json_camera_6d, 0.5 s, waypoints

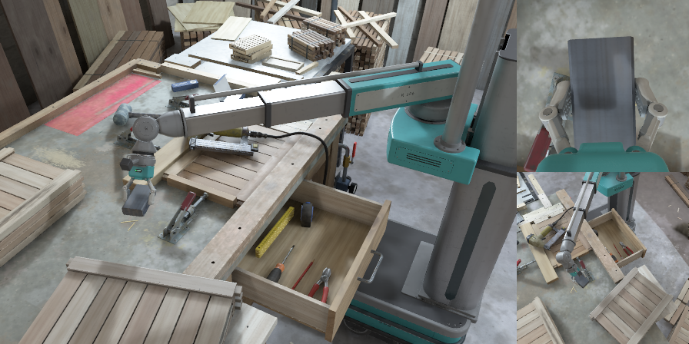R -321 79 1300, -10 99 3, -98 -11 14, 56. Camera 1122, 0 -80 -60
{"arm": {"position": [-0.321, 0.079, 1.300], "rotation": [-0.147, 0.010, -0.989, -0.984, -0.106, 0.145], "gripper": 0.056}}

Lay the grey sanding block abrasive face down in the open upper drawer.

{"arm": {"position": [-0.126, 0.077, 1.303], "rotation": [0.144, 0.009, -0.990, -0.984, 0.109, -0.142], "gripper": 0.047}}
